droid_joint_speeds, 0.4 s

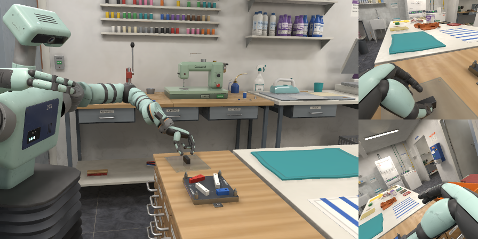R joints -10 71 75 144 -110 73 -99, 350 -308 331, 54 78 -30, 84 -54 10, 81, tips 13 -10 103, 18 89 104, 3 90 105. L joints 64 77 -60 122 51 -58 135, 559 193 41, 28 -59 -76, -90 -43 -1, 14, tips 13 -21 104, 13 -58 105, 6 -37 62. Torso joints 190. Base. Camera 687 -917 411, -14 97 -22, 99 14 2

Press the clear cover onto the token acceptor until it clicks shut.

[0.00, 0.00, 0.00, 0.00, 0.00, 0.00, 0.00, 0.00, 0.000, 0.000, 0.000, 0.000, 0.000, 0.000, 0.000, 0.000, 0.000, -0.11, -0.08, -0.01, -0.05, -0.16, 0.02, 0.05, 0.83, 0.000, -0.005, 0.000, 0.000, 0.003, 0.000, 0.000, 0.000, 0.000, 0.000, 0.000, 0.000, 0.000]
